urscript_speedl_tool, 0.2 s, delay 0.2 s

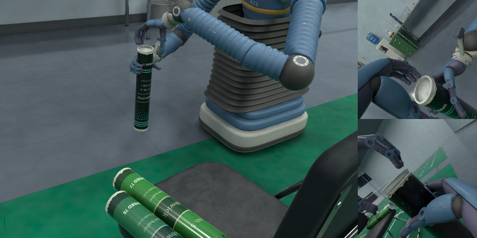R -87 582 1437, 38 -1 -92, -92 -4 -38, 64, tips 10 4 144, 22 84 142, 7 82 142, -11 87 137. L -86 497 1441, -25 96 9, 78 26 -57, 92, tips 15 12 142, 23 -95 143, 6 -95 142, -10 -96 138. Camera 1080, 3 50 86, 100 -7 0

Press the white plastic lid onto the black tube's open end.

speedl(in_tool([0.000, 0.000, 0.000, 0.00, 0.00, 0.00]), a=5) # right
rq_move(147) # right
set_thumb([0.000, 0.000, 0.000]) # right
set_index([0.000, 0.000, 0.000]) # right
set_middle([0.000, 0.000, 0.000]) # right
set_ring([0.000, 0.000, 0.000]) # right
speedl(in_tool([0.018, 0.043, 0.021, -0.03, 0.08, -0.08]), a=5) # left
rq_move(53) # left
set_thumb([0.000, 0.000, 0.000]) # left
set_index([0.000, 0.000, 0.000]) # left
set_middle([0.000, 0.000, 0.000]) # left
set_ring([0.000, 0.000, 0.000]) # left
